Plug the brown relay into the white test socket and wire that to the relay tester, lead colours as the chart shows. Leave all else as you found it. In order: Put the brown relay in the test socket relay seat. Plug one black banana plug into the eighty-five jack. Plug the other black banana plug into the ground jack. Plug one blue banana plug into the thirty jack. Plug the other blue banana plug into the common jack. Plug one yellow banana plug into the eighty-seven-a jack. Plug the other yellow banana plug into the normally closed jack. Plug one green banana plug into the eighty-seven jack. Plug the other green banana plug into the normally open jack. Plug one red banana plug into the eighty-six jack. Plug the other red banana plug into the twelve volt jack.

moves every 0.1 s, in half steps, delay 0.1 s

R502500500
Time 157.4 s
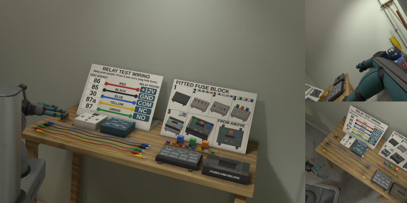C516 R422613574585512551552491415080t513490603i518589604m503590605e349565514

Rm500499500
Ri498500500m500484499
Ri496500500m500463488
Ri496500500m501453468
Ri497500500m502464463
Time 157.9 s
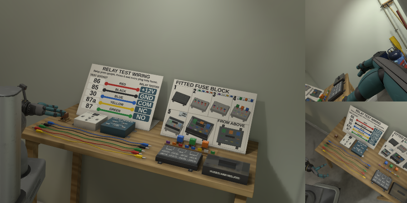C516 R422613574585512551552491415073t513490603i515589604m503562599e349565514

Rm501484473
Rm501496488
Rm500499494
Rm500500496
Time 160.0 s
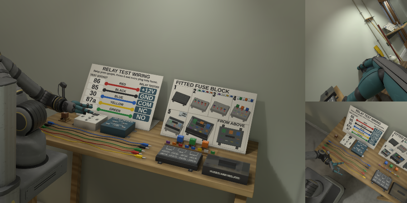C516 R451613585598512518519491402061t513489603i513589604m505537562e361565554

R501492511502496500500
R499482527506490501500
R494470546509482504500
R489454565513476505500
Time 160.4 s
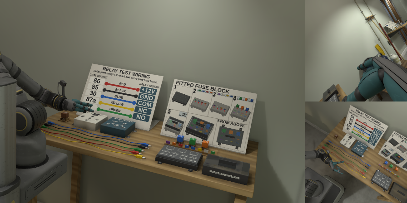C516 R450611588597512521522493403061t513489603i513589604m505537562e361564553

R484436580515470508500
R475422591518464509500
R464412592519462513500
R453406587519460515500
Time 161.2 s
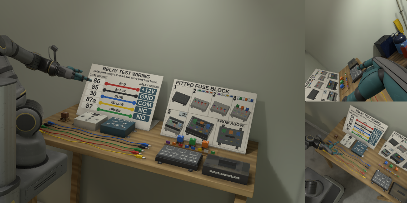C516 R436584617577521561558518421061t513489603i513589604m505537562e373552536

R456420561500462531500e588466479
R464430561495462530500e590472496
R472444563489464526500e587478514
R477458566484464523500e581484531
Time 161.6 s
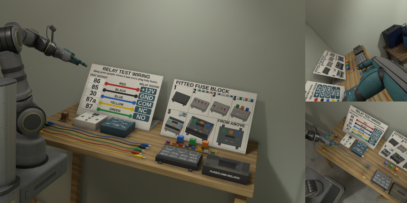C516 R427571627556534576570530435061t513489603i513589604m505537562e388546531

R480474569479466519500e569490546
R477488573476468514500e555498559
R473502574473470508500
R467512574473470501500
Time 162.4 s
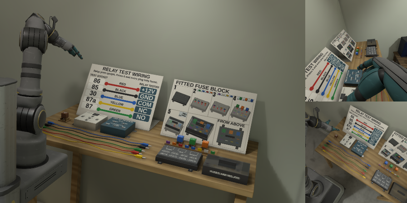C516 R415570651524563574587521454061t513489603i513589604m505537562e404546552

R446516542481480485500e468518545
R448512534484482483500e468518537
R452508527487484484500e468516529
R460506521489486487500e472514522
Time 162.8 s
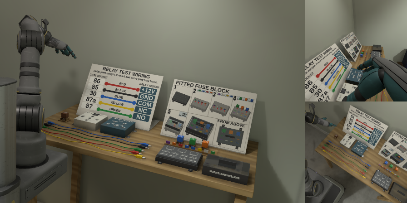C516 R405573658522569569593507463061t513489603i513589604m505537562e398549560

R467504514492490490500e478510515
R479502509496494493500e485508509
R489500503499496498500
R498500501
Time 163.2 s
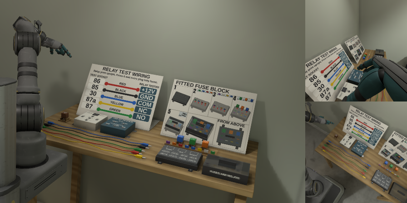C516 R400574661522571567595500468061t513489603i513589604m505537562e394551564

hold
R502500500500500500500
hold
hold
R504502501
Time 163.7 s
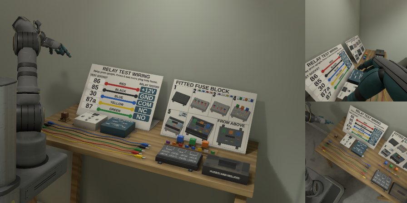C516 R399574661522571567595500469061t513489603i513589604m505537562e394552564

R504508501e500510500
R504520501e500522500
R502532499e498534500
R502542499e500544500
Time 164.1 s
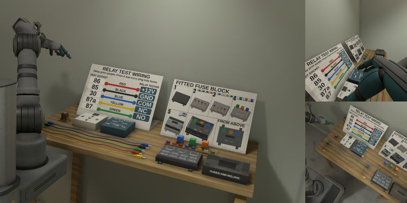C516 R399577661522571567595500469061t513489603i513589604m505537562e394553564

R502552499e500550498
R502562500e500552500
R502562500e500552500
R502556500e500552500
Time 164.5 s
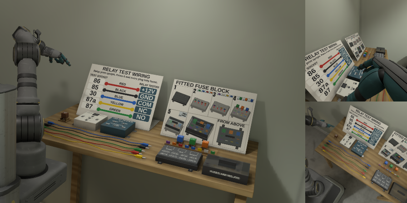C516 R399586661522571567595500469061t513489603i513589604m505537562e394561564

R502552499e500552500
R502550499e500552500
R502552500e500552500
R502550500e500552500
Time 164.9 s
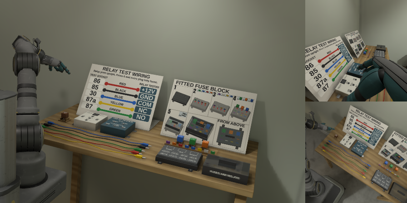C516 R399596661522571567595500469061t513489603i513589604m505537562e394570564

R504552501e500552500
R502552500e500552500
R502552500e500552500
R502548500e500552500
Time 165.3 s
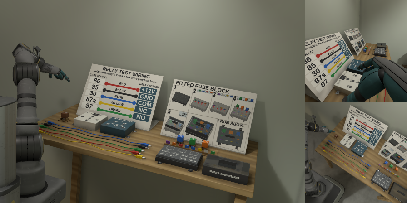C516 R399605661522571567595500469061t513489603i513589604m505537562e394579564

R502550499e500552500
R502552499e500552500
R502552499e500552500
R502552500e500552500
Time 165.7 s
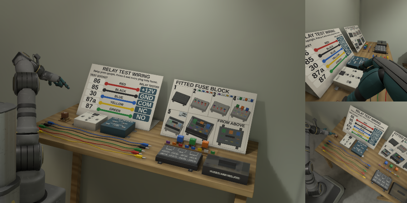C516 R399613661522571567595500469061t513489603i513589604m505537562e394588564

R502550500e500552500
R502550500e500552500
R502550500e500552500
R502550500e500552500
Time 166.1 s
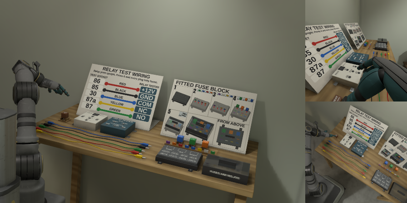C516 R399623661522571567595500469061t513489603i513589604m505537562e394597564

R502550500e500552500
R502550500e500552500
R502544499e500552500
R502534499e500548500
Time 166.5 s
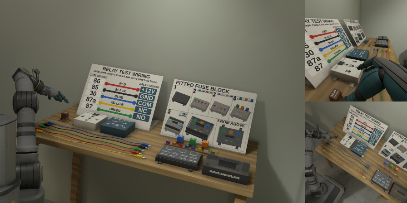C516 R399632661522571567595500469061t513489603i513589604m505537562e394606564

R502522499e500534500
hold
hold
hold
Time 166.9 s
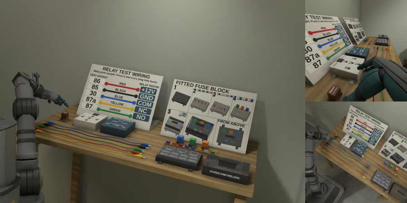C516 R399635661522571567595500469061t513489603i513589604m505537562e394613564

R504514509t500503501i500497501
R505526520t500509501i500492501
R509542531t500511501i500489501
R510548535t500512500i500487500
R508548533500498500500t500511500i500489500
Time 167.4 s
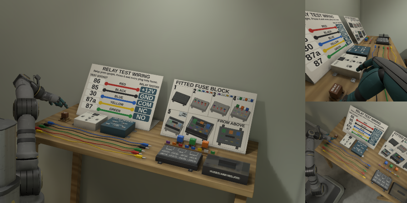C516 R400639663522571567595500469049t513497605i513581605m505537562e393614566

R506538524t500505500i500494500
R504522516t500503500
Rt500507500i500493500m500500499
Rt500501500i500499500m501500500
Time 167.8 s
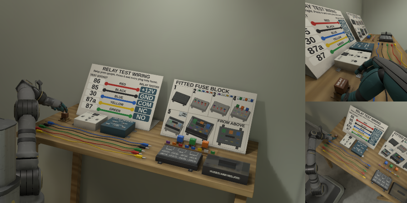C516 R401646668522571567595500470035t513506605i513571605m505537562e393616570

Rt500504500i500495500m501500500
Rt500499500i500502500m500500501
Rm499500500
Rt500499500
hold
R504498499
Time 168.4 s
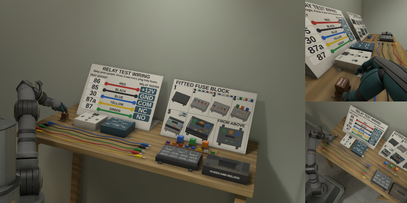C516 R401646669522571567595500470031t513509605i513569605m505537562e393617570

hold
hold
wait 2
R510512517t500505500i500495500
R519524532
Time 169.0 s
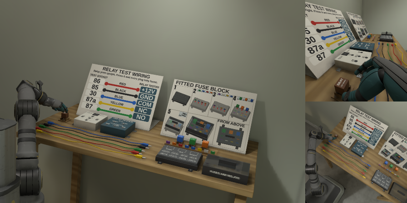C516 R401646668522571567595500470031t513509605i513569605m505537562e393616570

R523536541t500505500i500495500
R518538535t500504500i500495500
R511528521t500504500i500495500
Rt500504500i500495500
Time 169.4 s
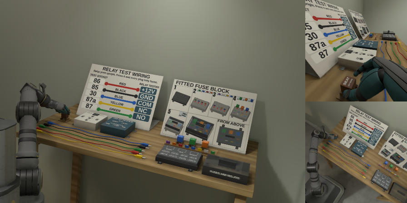C516 R404651674522571567595500470023t513514605i513563605m505537562e393620574

Rt500504500i500495500
Rt500505500i500495500
Rt500505500i500495500
Rt499500500i500497500
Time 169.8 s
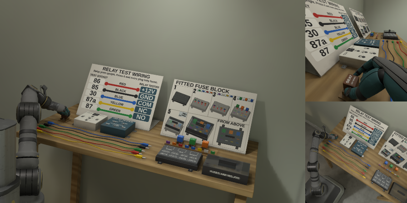C516 R405653675522571567595500470016t513519605i513558605m505537562e393621575

Rt501511497i501489497m500500499
R502496500t502522493i503478492m500500497
R502476500t503531488i504472487
R504452501m501500497
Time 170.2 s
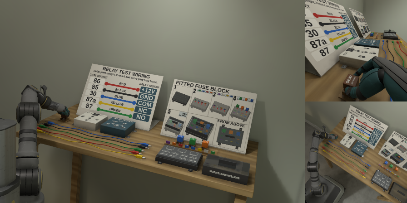C516 R404653675522571567595500470013t513521604i513556605m505537561e393621575

R514428502t503530488i504471486m501500497
R532420504
R566440509m500500497
R600468513
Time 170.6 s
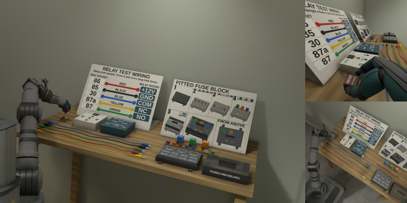C516 R406643676521571567595500470012t512522604i514555605m506537557e393621576

R622492517
R627500518t505530488m500500498
R627502518
R620504516
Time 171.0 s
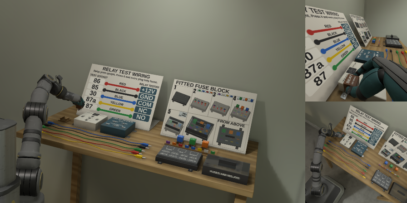C516 R425639679521571567595500470012t512522604i513555605m506537555e400620577

R592512511t504530488m500501499
R560520507
R528518503
hold
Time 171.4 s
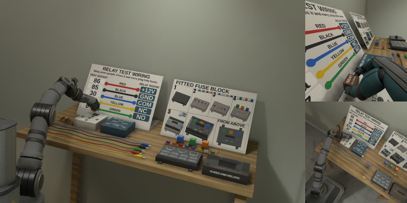C516 R442641681521571567595500470012t513521604i513555605m506538553e406621578

hold
hold
R500500500500502500500
R500502498500504498500
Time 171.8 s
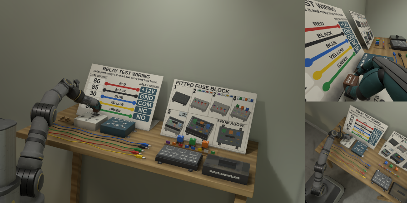C516 R443643681522571567595500470012t513521604i513555605m506538553e406621578

R500506498
R500508498
R500512500
R502514500
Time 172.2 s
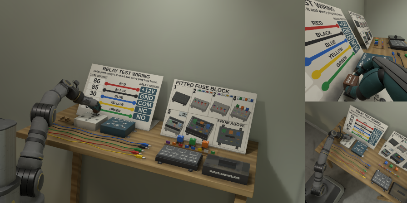C516 R443644681523570567595499468012t513521604i513555605m506538553e406622578

hold
hold
hold
R502514500
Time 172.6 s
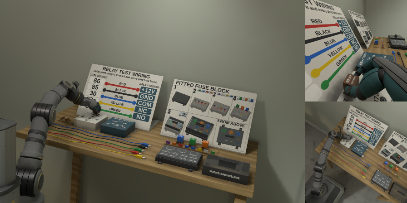C516 R443645681523570567595499468012t514521604i513555605m506538553e406621578

R502522500
R502530500
R501534502
R501532502
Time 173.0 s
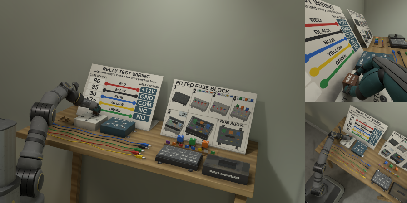C516 R443646681524569568595499468012t516521604i514555605m506538553e406621577

hold
hold
R503524505495502503500
R503520505
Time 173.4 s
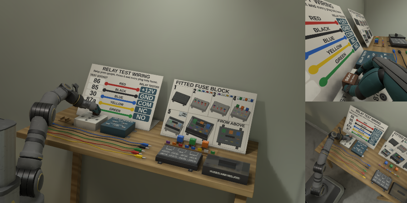C516 R443648680523569568595499468012t517521604i514555605m506538553e406620577

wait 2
R501516504t499523492i502478491
R501514504t499508498i500492498
R501512504t500499500i501500500
R501510504t500499500i501501500
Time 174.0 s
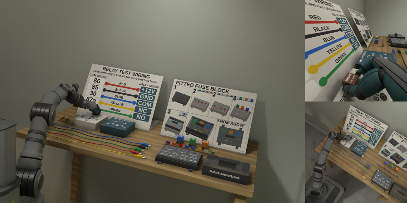C516 R443648681523570567595499468013t517521604i512555605m506538553e406621577

R501502504t500498500i501501500
R502492500t500498500i501502500
R498474491t500494500i501505500m500500501e491494494
R496456483t498496500i500506500m500499505
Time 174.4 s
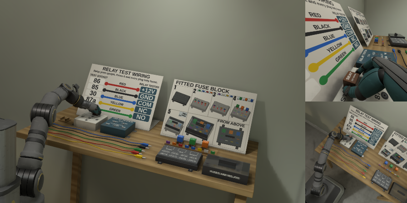C516 R443649681523571567595499468017t517518604i514558605m506538553e406622578

R493444478t497497500i499504500m500500505
R493446478t497500500m500500505
R496462484t497500500i499500500m500500505
hold
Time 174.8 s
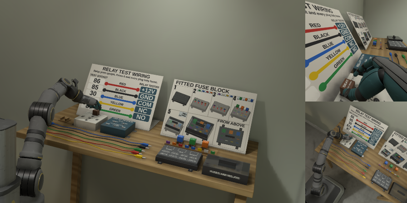C516 R442640678523571567595499468023t515515604i514563605m506537558e405619575

hold
hold
hold
R504496501502498499500
R509488506508494494500
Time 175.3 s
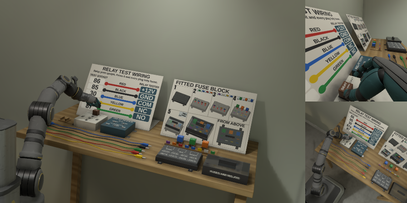C516 R442638677523571567595499468023t513515604i513563605m506537562e405619575

R515474514514488487500
R517460523519478480500
R513448530525468473500
R504440532530458471500
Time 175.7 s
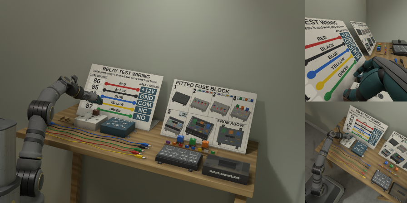C516 R444633680523563574597494476023t513515604i513563605m506537562e405617573

R486440531529446468500
R463448526527434468500
R437466513518422470500
R410494496508414475500
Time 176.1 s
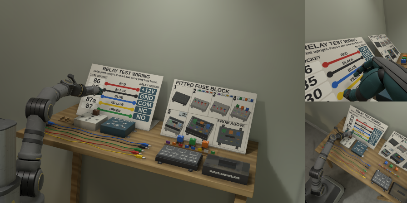C516 R440623686506546588597476505023t513515604i513563605m506537562e406612565

R389524474497408481500
R377554448485408486500
R376582421471410491500
R382600398462416496500
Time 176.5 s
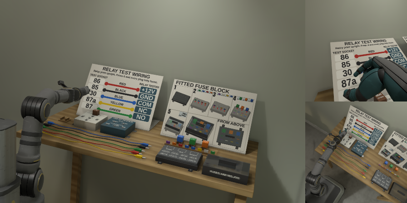C516 R420627681466550580578467554023t513515604i513563605m506537562e406608553

R394610382454424501500
R412608376452434502500
R431594381456446503500
R451576399462458503500
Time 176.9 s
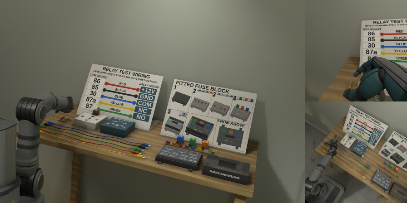C516 R402643663441564549550481585023t513515604i513563605m506537562e406605541

R469552426470470503500
R484530457481482501500
R493514480
hold
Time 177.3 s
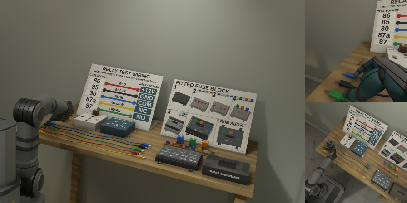C516 R395654647432570523531499595023t513515604i513563605m506537562e406605536

hold
hold
R496502507t500502500i500498500
R490504514t500505500i500495500
R484508521
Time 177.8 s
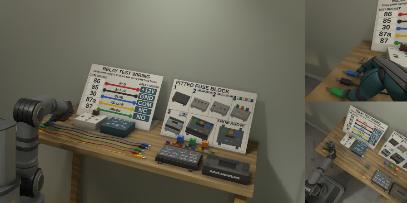C516 R394655646432570522530500595022t513515604i513563605m506537562e406605536

R484510521500498500500t500505500i500495500
R483512516t500504500i500495500
R485514511t500504500i500495500
R488514505t500504500i500495500
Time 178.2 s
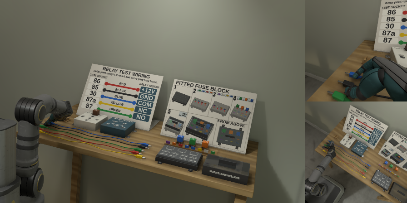C516 R392656650432570521530500596014t513520604i513557605m506537562e406605539

R496514501t500504500i500495500
R500510500t499504500i500495500
Rt499504500i500495500
Rt500505500i501495500
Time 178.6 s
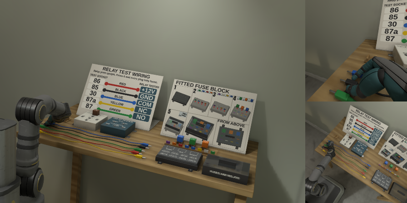C516 R390659650432570521529500596006t513525605i513551605m506537562e406605540

R502496500498500500500t500505500i501494500
R506478501498498493500t501505498i501494498
R511454505498494485500t501514494i502485493m500500498
R525430508498490467500t502515494i503485493m500500497
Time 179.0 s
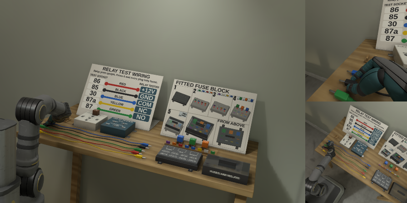C516 R390658650433571520529500596003t513527605i513548606m506537562e406605540

R541416510498488450500t501512496i502489495
R554412514497486437500i502490496m500500497
R562416516496484433500
R574430519497484431500m500500497
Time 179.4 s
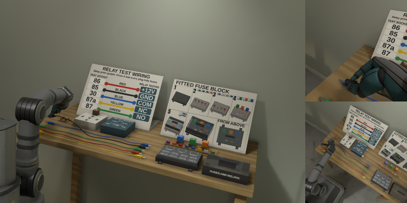C516 R396645652452586515522495597002t512528604i514547605m506537559e406605541

R582446519497484431500t502513496i501488495
R592460521497484431500t503516495i502485494m500500497
R595472522497482431500t503518493i503483492
R599478523497482429500t503520492i504481491m500500498
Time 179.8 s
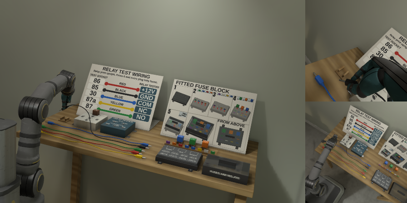C516 R411635655489599511509490599001t512528604i513547605m506537556e407606547

R602482522497482429500t503522491i504478489m500501498
R602484522497482429500t504524489i504476487
R598490521497484431500
R586512518498484434500
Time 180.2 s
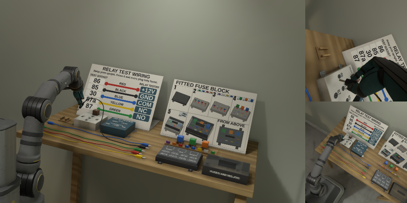C516 R430632659530595510493491599001t513529604i514547605m506538553e408608553

R572538516497484437500
R549554510499486448500
R527556507498490460500
R512540503500494477500
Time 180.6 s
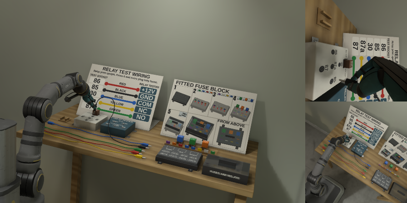C516 R444636662562578513482498598001t513529604i514547605m506538553e408608554

Rt503517494i503482492
Rt502510497i502489496m500500499
hold
R500500498
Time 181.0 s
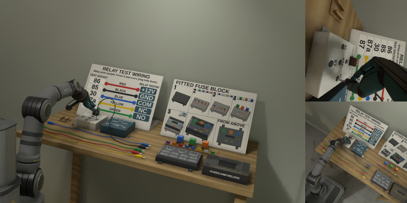C516 R446641662569571515479500598002t513528604i515547605m506538553e407608553

hold
hold
R503502503509500498500
R503506503516500496500
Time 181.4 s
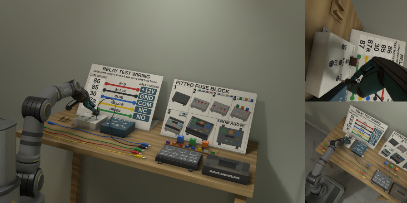C516 R446641662569571515479500598002t513528604i514547605m506538552e407608553

R503508503514500495500
R500510500
R502512500502500499500
R502514500
